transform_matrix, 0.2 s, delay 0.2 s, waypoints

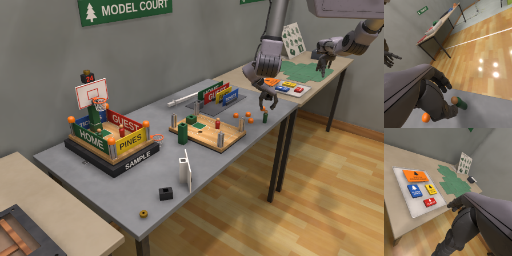R 618 -139 180, 0 0 -100, 100 0 0, 96, tips 15 -12 123, 26 105 124, 5 106 125, -16 106 122, -40 102 103. L 241 196 94, 0 0 -100, -24 97 0, 39, tips 15 -20 125, 23 -73 126, 5 -74 126, -11 -40 66, -27 -37 59. Base. Camera -1214 376 753, 86 13 -49, 15 -99 1
right matrix: 0.000 1.000 0.000 0.618 1.000 0.000 0.000 -0.139 0.000 0.000 -1.000 0.180; gripper: 0.096; thumb: 0.015 -0.012 0.123; index: 0.026 0.105 0.124; middle: 0.005 0.106 0.125; ring: -0.016 0.106 0.122; little: -0.040 0.102 0.103
left matrix: -0.970 -0.242 0.001 0.241 -0.242 0.970 -0.001 0.196 -0.001 -0.001 -1.000 0.094; gripper: 0.039; thumb: 0.015 -0.020 0.125; index: 0.023 -0.073 0.126; middle: 0.005 -0.074 0.126; ring: -0.011 -0.040 0.066; little: -0.027 -0.037 0.059
base: 0.000 0.000 0.000

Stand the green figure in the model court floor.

right matrix: 0.000 1.000 -0.001 0.618 1.000 0.000 0.000 -0.139 0.000 -0.001 -1.000 0.180
left matrix: -0.973 -0.232 0.001 0.241 -0.232 0.973 0.000 0.197 -0.001 0.000 -1.000 0.056; gripper: 0.036; thumb: 0.015 -0.023 0.125; index: 0.023 -0.070 0.126; middle: 0.005 -0.072 0.126; little: -0.027 -0.038 0.059
